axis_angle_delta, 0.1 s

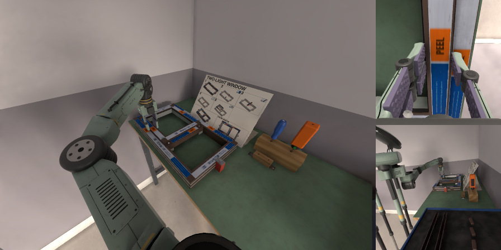R 696 409 73, 1 0 -100, -87 50 -1, 34. Base. Camera 237 29 507, 75 27 -61, 33 -94 0

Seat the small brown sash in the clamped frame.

position: -0.1 0.1 -0.4; rotation: 0.38 0.92 0.01 0.8; gripper: 0.0
base: 0.0 0.0 0.0
